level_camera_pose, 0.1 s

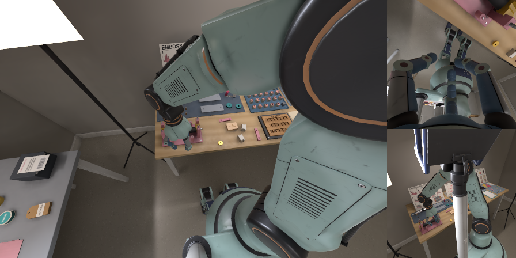R -38 514 207, 17 97 -18, 98 -14 16, 31, tips 0 -40 147, 13 8 147, -14 8 147. Base. Camera 694, 0 88 48, 100 0 0
R490628302517597482598486516031t500500500i500500500m500500500 B500500500

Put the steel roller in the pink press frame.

R490629302517597481598486516031t500499501 B502501500
